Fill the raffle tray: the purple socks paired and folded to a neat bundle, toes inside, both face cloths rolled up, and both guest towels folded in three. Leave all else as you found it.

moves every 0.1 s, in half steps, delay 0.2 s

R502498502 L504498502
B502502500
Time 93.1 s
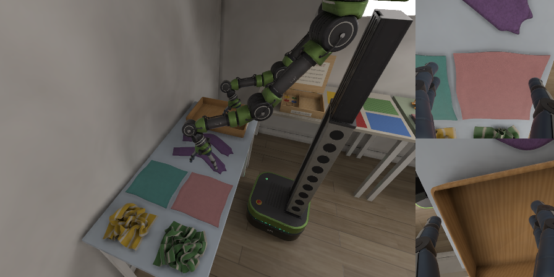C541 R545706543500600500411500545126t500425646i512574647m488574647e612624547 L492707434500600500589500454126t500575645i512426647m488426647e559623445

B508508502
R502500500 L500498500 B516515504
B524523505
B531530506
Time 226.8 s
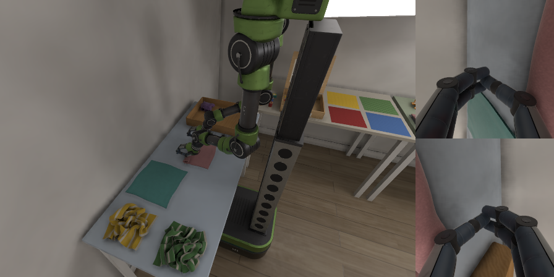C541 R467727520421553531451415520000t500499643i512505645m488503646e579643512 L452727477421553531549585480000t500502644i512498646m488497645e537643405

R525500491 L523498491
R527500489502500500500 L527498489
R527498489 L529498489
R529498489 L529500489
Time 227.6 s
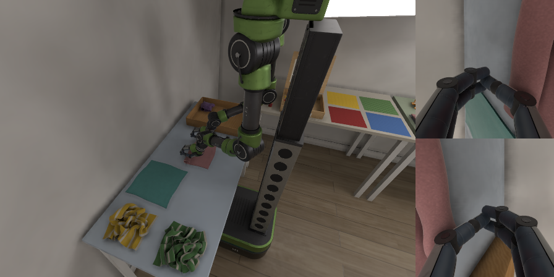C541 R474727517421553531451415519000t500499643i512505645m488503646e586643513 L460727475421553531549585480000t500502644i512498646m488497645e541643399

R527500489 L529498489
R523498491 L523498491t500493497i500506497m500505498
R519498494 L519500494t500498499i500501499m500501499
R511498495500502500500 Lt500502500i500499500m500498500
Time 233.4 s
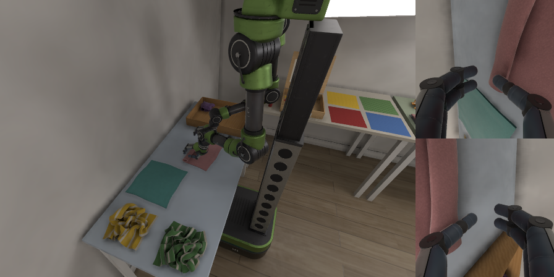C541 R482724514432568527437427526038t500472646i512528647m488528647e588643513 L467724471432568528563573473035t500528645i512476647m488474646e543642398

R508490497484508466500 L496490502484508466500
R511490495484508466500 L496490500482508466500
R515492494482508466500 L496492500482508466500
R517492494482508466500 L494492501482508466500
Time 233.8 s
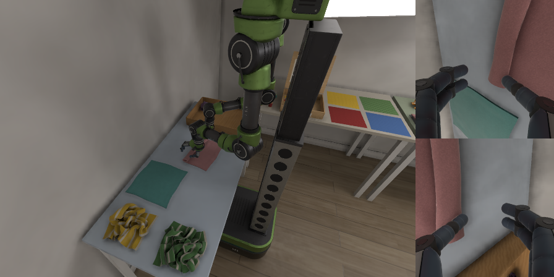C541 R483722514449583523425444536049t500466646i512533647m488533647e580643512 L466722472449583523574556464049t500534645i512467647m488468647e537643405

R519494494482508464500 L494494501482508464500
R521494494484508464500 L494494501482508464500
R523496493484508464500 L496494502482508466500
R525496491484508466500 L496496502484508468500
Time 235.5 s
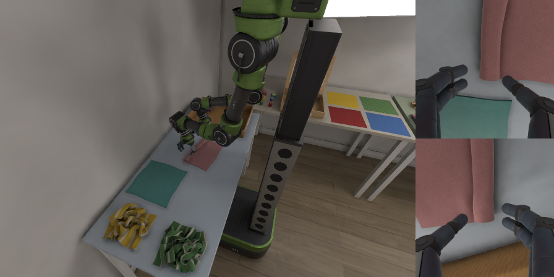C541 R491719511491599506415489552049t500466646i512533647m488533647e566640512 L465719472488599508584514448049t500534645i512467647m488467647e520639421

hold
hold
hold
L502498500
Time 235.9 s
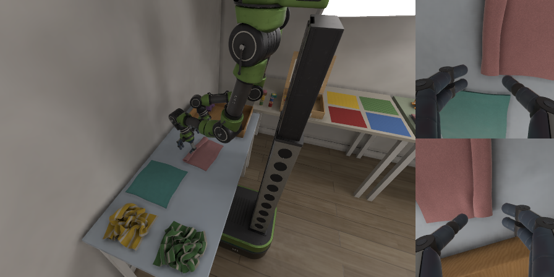C541 R492715511491599506415489552049t500466646i512533647m488533647e565637512 L465715472488599508584514448049t500534645i512467647m488467647e520636421

hold
hold
R496516502498498496500t500501500i500498500m500498500 L503516508495496494500t500499500i500501500m500502500
R489536505495494493500 L502536516490494487500t500494499i500505499m500505499
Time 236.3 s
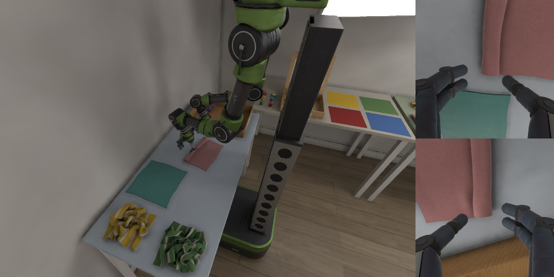C541 R492715511491599506415489552049t500466646i512533647m488533647e565637512 L465715472488599508584514448049t500534645i512467647m488467647e520636421

R485550508493494491500 L496548519488494485500t500497500i500502500m500502500
R483550508493496489500 L489550513490496485500t500493499i500506499m500506499
R489544505495500491500 L491544507493498489500t500502500i500499500m500499500
R496538502495500493500 L496538502495500491500m500498500
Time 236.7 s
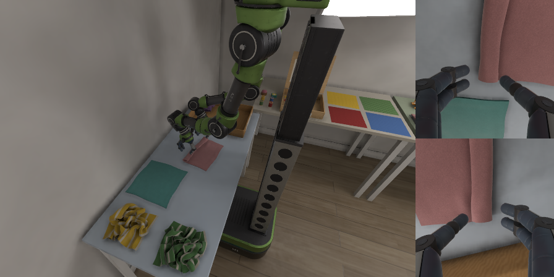C541 R489722512496600502413495550047t500467646i512531647m488531647e557636513 L464722474495600502587505450041t500530645i512471646m488471646e512633429

R502534500495500493500 L502532500497500492500t500503501
R504530500 L504530498497500494500
R502526500497500494500 L502526498497500494500
R502524500497500494500 L500522500497500494500
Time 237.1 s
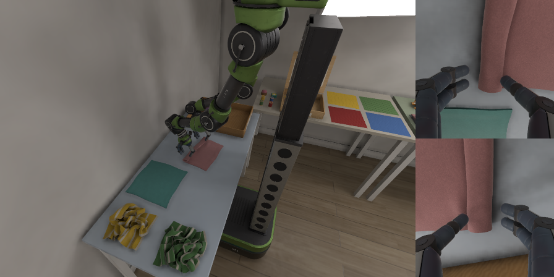C541 R489729512501600499413501550047t500467646i512531647m488531647e550634514 L464729474501600499587499451045t500532645i512469646m488470646e505629434

R498520500497500494500 L498520500
R500518500 L500518500498500496500
R500512498 L502512498
hold
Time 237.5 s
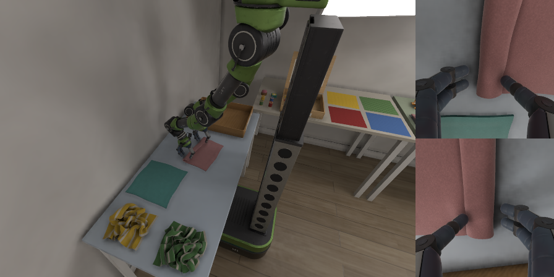C541 R488733513504600498413504550047t500467646i512531647m488531647e545632515 L464733474503600498587496451045t500532646i512469646m488469646e499625439

hold
R502498498500500500500
Lt500501500
Rt500501500
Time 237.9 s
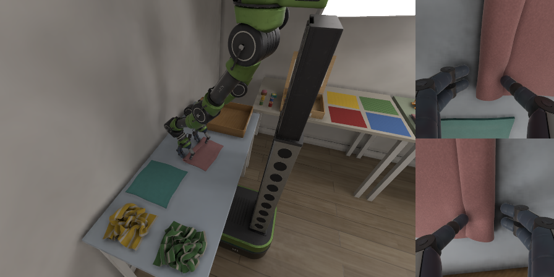C541 R489734512504600498413505550047t500467646i512531647m488531647e544632515 L464734474504600497587495451045t500532646i512469646m488469646e497624441

R502500500t500509500i500491500m500491500 Lt500491500i500508500m500508500
R504500500t500513500i500487500m500487500 L506498497500500498500t500488500i500511500m500511500
R506500499500500498500t500513500i500487500m500487500 L508498497t500488500i500511500m500511500
R508498497t500504499i500498499m500498499 L509498495t500489500i500511500m500511500
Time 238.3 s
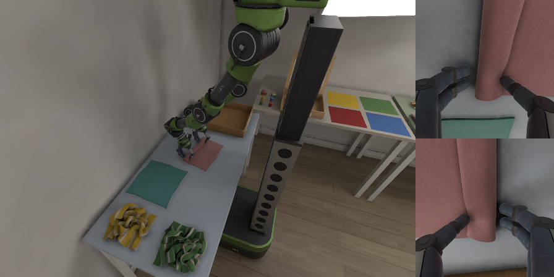C541 R489734512504600498413505550033t500474646i512524647m488524647e544632515 L464734474504600497587495451033t500525646i512475646m488475646e497624441

R507498495t500508497i500493498m500493498 L509498495t500494500i500504500m500505500
R509500495t500514494i500489496m500489496 L509498495t500495499i500505500m500505500
R509498495500500502500t500517494i500486496m500486496 L509498495502500502500t500496498i500502499
R509498495503500506500t500512496 L509498493503500506500t500490496i500507498m500506498
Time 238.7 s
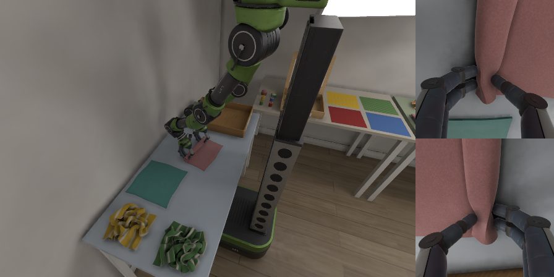C541 R490734512505600497413506550013t500485643i512515645m488515645e544632515 L465733474505600497587494451017t500517646i512482647m488483647e499625440

R511496495505500511500i500492498 L511498493505500511500t500485494i500511496m500510496
R513496492510500517500t500509496m500491497 L513496492510500517500t500485494i500511496m500511496
R515494492513500525500i500492497 L515496492515500524500i500510497
R515494492518500532500i500491497 L515494490518500532500t500491496i500509497m500508497
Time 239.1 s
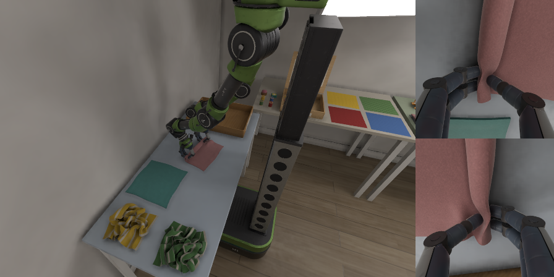C541 R491733511500600500413500550006t500489642i512512645m488513645e551634513 L466733473500600500587500451006t500510643i512486645m488488645e506630434

R515494492520500538500 L515494492520500538500t500492497i500508498m500507498
R513494492523500542500 L513494492523500542500t500493497i500507498m500506498
R511494495523500542500t500509497 L511494493523500542500t500494498i500506498
R511496495523500542500 L511494493525500541500t500495498m500505498
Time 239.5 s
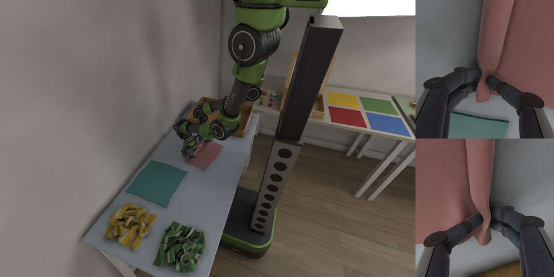C541 R493733510480597512416477548005t500490642i512512645m488513645e567637512 L468733472479597511584523452006t500510643i512486646m488487646e521636421

R511496495523498542500m500490497 L511496493525500541500t500496499i500505498m500504498
R513496492523498542500 L513496492523500542500i500504499m500504499
R517494490523500542500i500491497m500490497 L517496490523500542500t500497499m500503499
R521494490523500542500t500507498i500492497m500491497 L521494490523500542500t500498499
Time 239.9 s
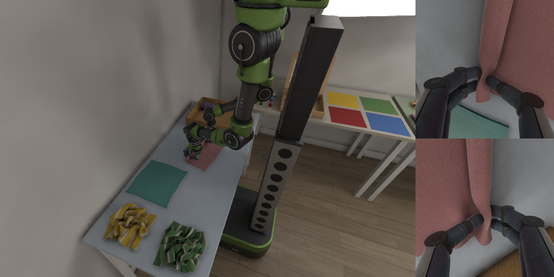C541 R494732510457587525424451543005t500491642i512512646m488513646e582637512 L469732471457587524576549457006t500510644i512486646m488487646e534637409

R523494487523500544500t500505498i500493497m500492497 L523494487525500541500t500498500i500503499m500503499
R525496487523500542500t500504499 L525496487525502543500t500499500m500502499
R523496487518498536500t500503500i500494498m500493498 L521496488520502536500t500499500i500502499
Rt500502500i500495498m500494498 Li500502500
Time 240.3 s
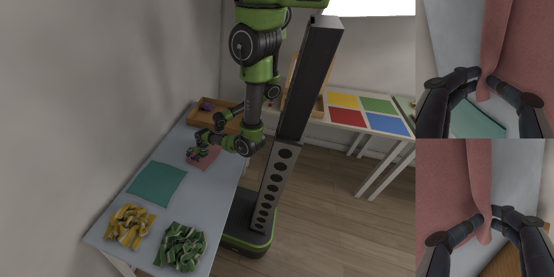C541 R497731508438570536439428535006t500491642i512513646m488514646e591636517 L472731470438570535561571465007t500511644i512486646m488487646e543636398

Rt500502500m500495498 L506498497t500500501i500501500m500501500
Rt500501500i500496499
Rt500500501i500497499m500497499
Rt500499500i500498499
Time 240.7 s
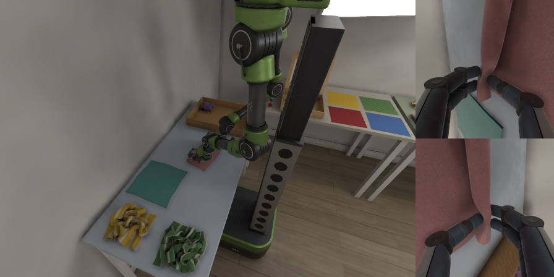C541 R498730507432562539446421531007t500489644i512513646m488513647e593635520 L473730469432562539554579469008t500512645i512486646m488486646e545635394

Rt500499500m500498499
Ri500499500
R504498498497500494500t500500501m500499500 L504496498497500494500t500501500i500501500m500501500
R506494497492502483500t500498501i500502500m500502500 L506494495492498483500t500503500i500499500m500499500
R507492495485502474500t500495501i500504500m500504500 L507492495485498474500t500506500i500497500m500496500
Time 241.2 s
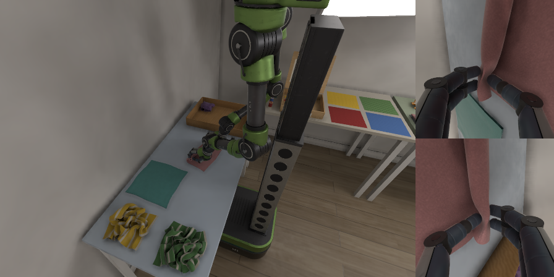C541 R498730507432562538446422531009t500487644i512513646m488513646e593635520 L474730469432562539554578469008t500512645i512486646m488486647e545635394

R509494495480500468500t500495500i500505500m500504500 L509494495482498468500t500506500i500496500
R509498493480500464500t500496500m500503500 L509498495480500464500m500497500
R509500493478500462500 L511500495479500460500
R507502493477500460500 L509502495477500458500
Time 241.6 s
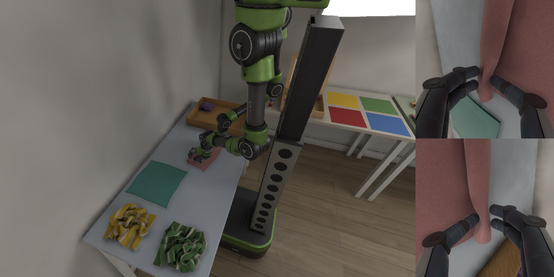C541 R500730506442575533435434537018t500482645i512517647m488517647e593635517 L475730468442574533565567463017t500518646i512483647m488483647e543636397

R507504495477500458500 L509504495477500458500
R506504495477500460500 L506504497477500460500
R506504497477500460500 L504502498478500462500
R504502498480500464500 L502502500480500464500
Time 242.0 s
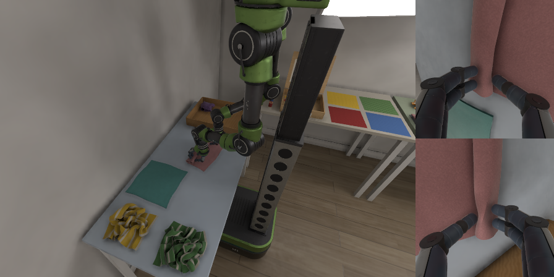C541 R502731505462590522422456545020t500481645i512518647m488518647e585637513 L477731467462590522578544456020t500519646i512482647m488482647e537637406

R502502500482500466500 L502502500480500466500
R502500500485500474500 L502500500485500472500
hold
hold
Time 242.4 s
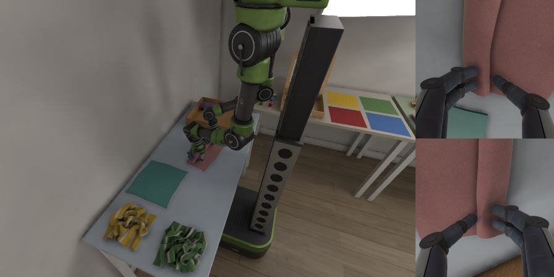C541 R503732505481598510415479548020t500481645i512518647m488518647e575637512 L478732466481598511585522452020t500519646i512482647m488482647e528637415

R502500498500500498500
hold
hold
R504492500500500498500t500496500i500504500m500504500 L502494498498500498500t500504500i500496500m500496500
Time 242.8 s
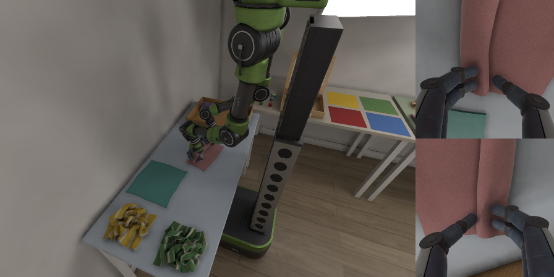C541 R503732504486599507414484549020t500481645i512518647m488518647e574637512 L478731466486599508586516451020t500519646i512482647m488482647e527637416

R506482499500500496500t500488500i500513500m500513500 L504486498t500512500i500488500m500486499
R508474497t500486500i500514500m500514500 L506476497498500498500t500514500i500486500m500484500
R507468495 L509470495498500498500m500489500
R509466495500500498500 L509466495
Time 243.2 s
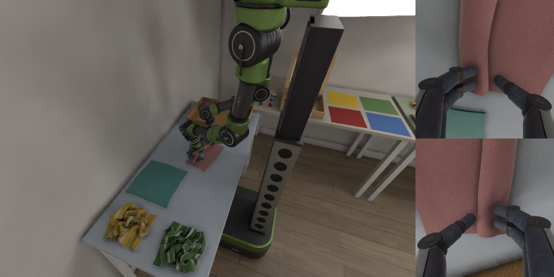C541 R503730504487599507414485549035t500473646i512525647m488525647e574637512 L478730466487599507586515451034t500526646i512475647m488474646e527637415

R507466495 L509466495m500499500
R506476497 L506476497
R504488498
hold
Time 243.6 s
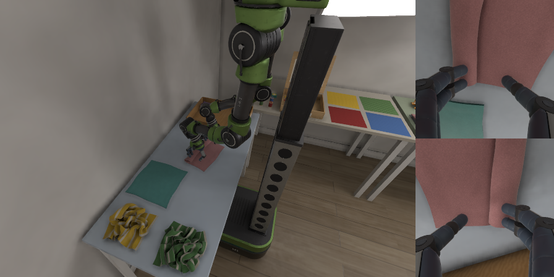C541 R504724504488599507414486549050t500466646i512533647m488532647e577637512 L480725465488599507586514451049t500534646i512467647m488467647e529637413

L502498500
hold
hold
R487500510498504498500t500501500i500499500m500499500 L485498512498504496500t500499500i500501500m500501500
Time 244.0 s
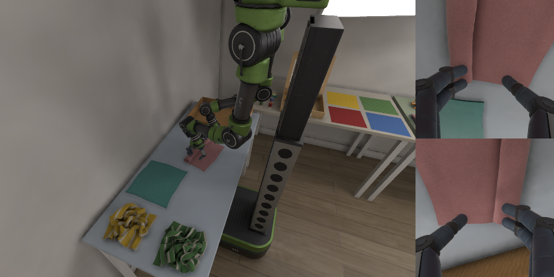C541 R504724503489599507414487549050t500466646i512533647m488533647e577637512 L480724465488599506586514451049t500534646i512467647m488467647e529637413

R472500519495508494500t500506499i500496499m500496499 L467500526497508492500t500494499i500504499m500504499
R457500527493506493500t500503500i500496500m500497500 L454500533495508491500t500496500i500504500m500503500
R451502530493504491500t500504499i500496499m500497499 L450502534495504491500t500496499m500503499
R449502530495502491500t500509498i500492499m500492499 L451502530495502491500t500491498i500508499m500508499
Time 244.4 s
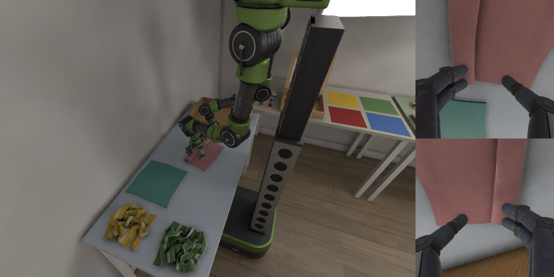C541 R502724505490599506415489551045t500469645i512531646m488531646e572637512 L477724468491599506585511449044t500531645i512469646m488469646e523636419

R453502530495500491500t500502500i500499500m500499500 L455502527495500491500t500498500i500502500m500501500
R468508520495500489500t500506499i500495499m500495499 L468508520493500489500t500494499i500505499m500505500
R485516510492500487500t500496502i500502501m500502501 L483516510492500487500t500504501i500498500m500498501
R494522503492500487500 L494522505490500487500
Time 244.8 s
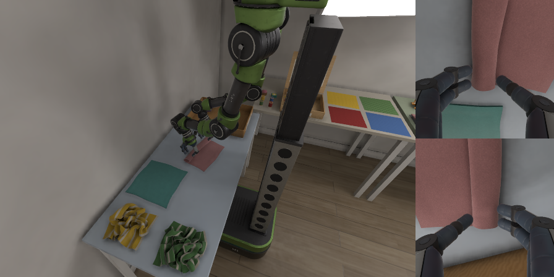C541 R493724510496600502415496552035t500474644i512526646m488526646e559636513 L468725473497600502585504447034t500525644i512474646m488473646e512633429

R498522502490500487500t500496501i500503501 L498522502490500487500i500497501
R498520502493500489500 L500520502492500487500
R500516500493500489500 L500516500495500489500
R500514500495500491500 L500514500495500491500
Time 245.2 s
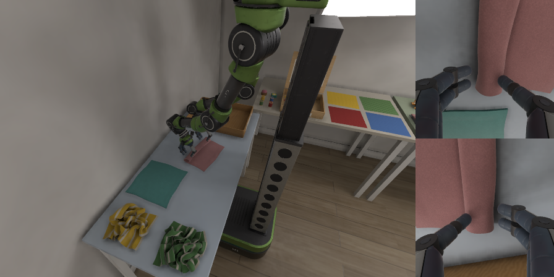C541 R492728511504600497415505553039t500471646i512527647m488527647e551634514 L467728474505600497585494447039t500528645i512472646m488472646e503628437

R500514500495500493500 L500512498495500493500
R502516500495500493500 L502512498
R502514500495500493500 L502512498
hold
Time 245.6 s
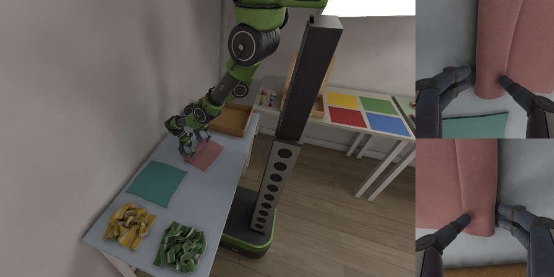C541 R492731511510599493416512552039t500471646i512528647m488527647e544632515 L467731474510599494584488448039t500529645i512472647m488472647e495622443

hold
hold
hold
hold
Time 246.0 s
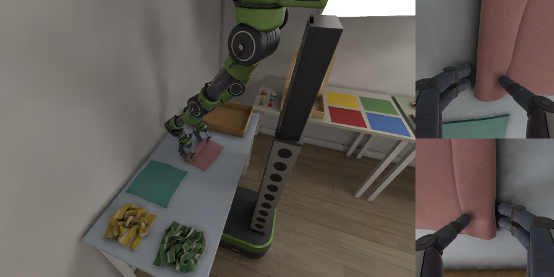C541 R492733511513599492416515552039t500471646i512528647m488527647e541631516 L466733474511599493584487448039t500529645i512472647m488472647e492619446

hold
hold
L504496498
hold
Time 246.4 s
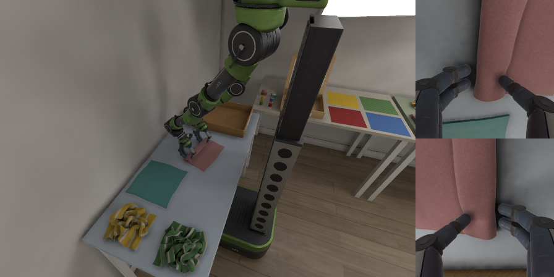C541 R492733511513599492416515552039t500471646i512528647m488527647e541631516 L466733474511599493584487448039t500529645i512472647m488472647e492619446

hold
hold
hold
hold
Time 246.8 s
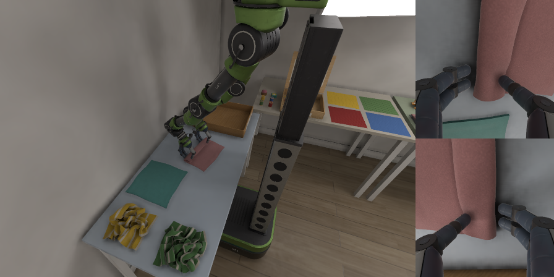C541 R492733511513599492416515552039t500471646i512528647m488527647e541631516 L467733474511599493584487448039t500529645i512472647m488472647e493620445

R502500498500500496500t500506500i500494500m500494500 L504498498t500495500i500506500m500506500
R504500496497500494500t500512500i500488500m500488500 L506498495500498498500t500489500i500512500m500512500
R507498493500500500500t500512500i500488500m500488500 L509498493t500489500i500512500m500512500
R513498492505500507500t500504499i500497499m500497499 L511496493502500502500t500499500i500502500m500501500
R517496490512500519500t500510496i500492497m500492497 L515496492507500511500t500493498i500507498m500506498
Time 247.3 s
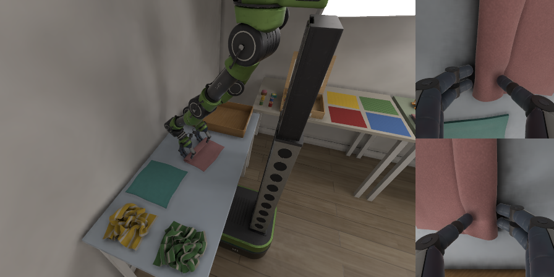C541 R492733511515599491416517552025t500479646i512520647m488520647e539630516 L467733474511599493584487448025t500522645i512479647m488479647e493620445

R519494490515500524500t500515494i500488496m500488496 L519494490513500523500t500486495i500511496m500511496
R519492488518500530500t500515494i500487496m500487496 L521492488518500530500t500483494i500513496m500513496
R519494488520500534500m500491497 L520492486520500534500m500510497
R519496490522500538500t500508497m500492497 L519496486522500536500t500491497i500508498m500508498
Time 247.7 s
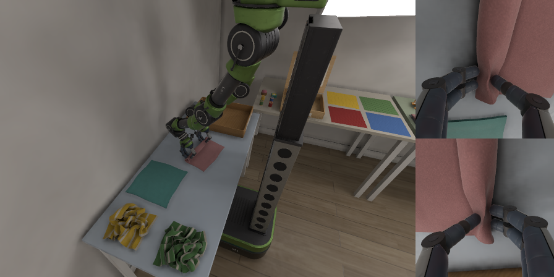C541 R494732510504600498415505553005t500490642i512512645m488512645e554635513 L469732473504600498585495448007t500512643i512488645m488487645e508631433

R519498490522500538500i500493498 L517498488522500538500t500492497
R513496492522498538500t500507498m500493498 L515498490522498538500
R506496495522494538500t500506498i500493498 L515496490523494540500t500494498i500506498m500507498
R500496498522492538500i500494498 L515496488523492540500t500496499i500505498m500505498
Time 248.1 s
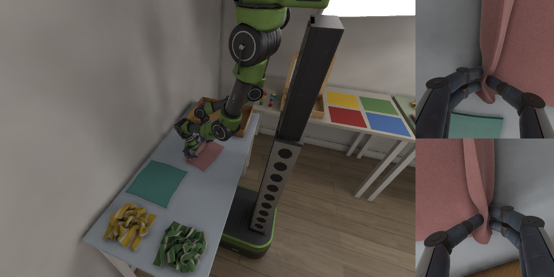C541 R497732508483598511417480551004t500491642i512511645m488512645e571637512 L471732471483598510584520449003t500510642i512490645m488488645e524636419

R498496498521492540500t500504499m500493498 L515496488523492540500t500498500i500503499m500504499
R496496498521490540500t500503500i500496499m500495499 L513496490522492538500t500499500i500502499m500503499
R496498498521490540500t500502500i500497499m500496499 L513496490522490538500t500500501i500501500m500502500
R496498500521490540500t500501500i500497499 L513498490521490540500t500501501m500501500
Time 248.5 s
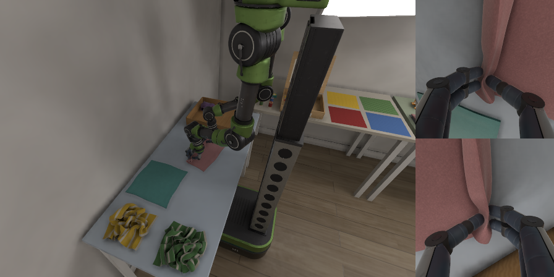C541 R496731508462590522422456544004t500491642i512511645m488512646e583637513 L473731470461590521578544456004t500510643i512489646m488488646e536637407

R498498500519490540500t500499501i500498500m500497499 L513498490521490540500t500502501i500501500
R498498500519490540500t500498501i500499500m500498499 L513498492519492540500
R496498500519490540500 L515500492519492540500i500500501
R498498500514492533500t500499501m500499500 L513500492516494532500t500501501i500499500
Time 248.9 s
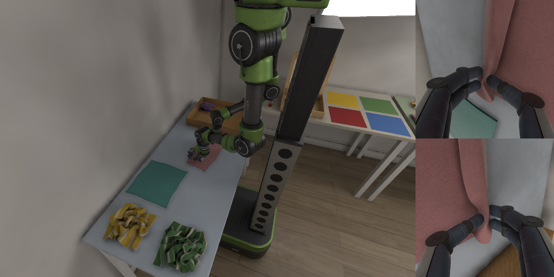C541 R494731509441575529432434533005t500490644i512512646m488512646e590636515 L474730468441575528568566467006t500512644i512489646m488488646e543636397

Rt500499501 L509500495510496519500m500499500
Rt500499501i500500499
Ri500500501
Ri500500501
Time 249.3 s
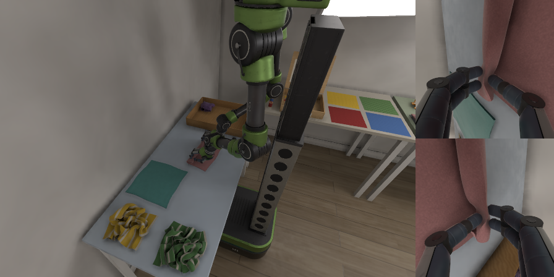C541 R494730509428562532443421525007t500488645i512512646m488512647e593635517 L476730468428562532557579475008t500513645i512488646m488488646e544635392

hold
hold
Ri500499499
L500500500
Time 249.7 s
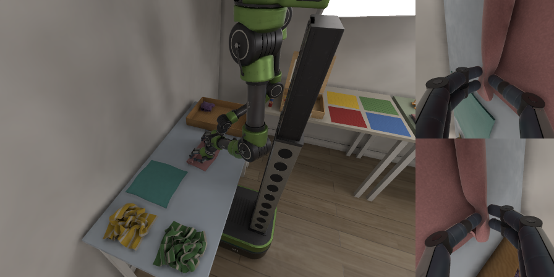C541 R494730509428562532444421525008t500487645i512512647m488512647e593635517 L476730468428561532556579476008t500513645i512488646m488488646e544635392

hold
R500500500
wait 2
R502500500500500498500 L502500500500500498500
R506496497495500489500t500499500i500501500m500501500 L504496500495500489500t500501500i500499500
R508492497489500477500t500497500i500503500m500503500 L508492497489500475500t500503500i500497500m500497500
R508492497486500467500t500495500i500506500m500505500 L508492497484500466500t500505500i500495500m500495500
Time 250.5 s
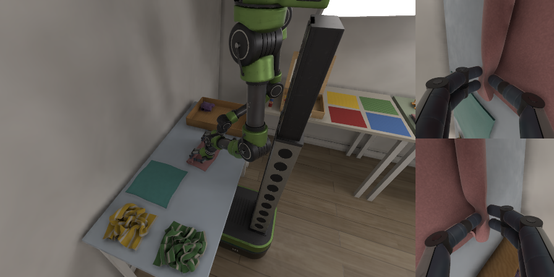C541 R494730509429562532443422525008t500487645i512512646m488512647e593635517 L476730468428562532557578476008t500513645i512488646m488488646e544635393

R508496497484500464500t500495500m500505500 L510496497484500462500t500505500i500495500
R507500495483500460500 L508500499483500460500
R508502497481500458500 L508502497481500460500
R504502498481500458500 L504502500481500458500
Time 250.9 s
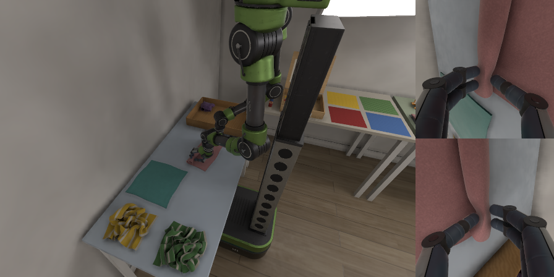C541 R495730508441577526430436531018t500482645i512517646m488517647e590636515 L477730467441577525571564469017t500518645i512483646m488483646e543636397

R504502498481500458500 L504502498481500458500
R502504498483500458500 L502502500483500458500m500499500
R502502498483500460500 L502504500483500460500
R500502500484500464500 L502504500484500462500
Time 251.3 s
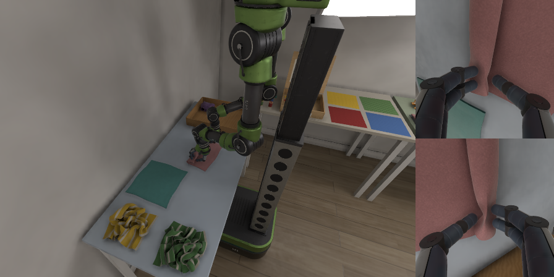C541 R497731508462591516417459537020t500481645i512518646m488518647e580637512 L479731466462591516584541464019t500519645i512482646m488483646e536637406

R500502500486500467500 L500502500484500468500
R500502500491500477500 L502500500489500477500
R502500500
hold
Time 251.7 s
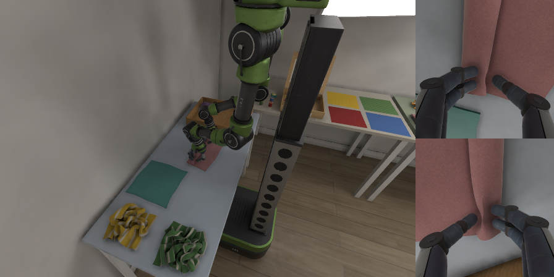C541 R497731507482598508410481539020t500481645i512518646m488518647e569637511 L479732466482598508590519461020t500519645i512482646m488482646e528637414

hold
Ri500501501
hold
hold
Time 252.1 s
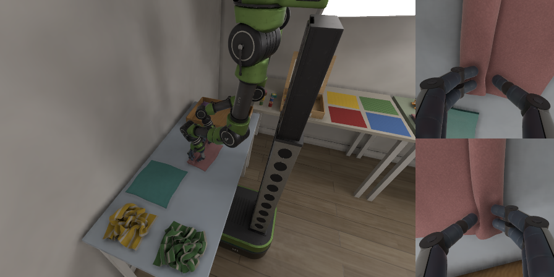C541 R497731507485599507409484539020t500481645i512518646m488518647e568637511 L479731466486599506590516460020t500519645i512482646m488481646e527637415

R498498500494502487500 L498498500495502489500i500500501m500501501
R498496500487504475500 L496494500489504475500
R496490502484504466500m500499500 L494490503486502467500
R496488502484502464500 L494488503484500464500
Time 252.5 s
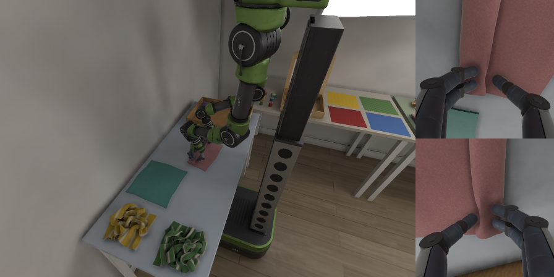C541 R497731507489599505409488540020t500481645i512518647m488518647e563637512 L479731466489599505591512459020t500519645i512482647m488481647e524636418

R494486503484502464500 L496488502484498466500
R496488502484500466500 L496488500486498469500
R498490500489500475500 L500490500490498479500m500501499
R502494500 Lm500500499
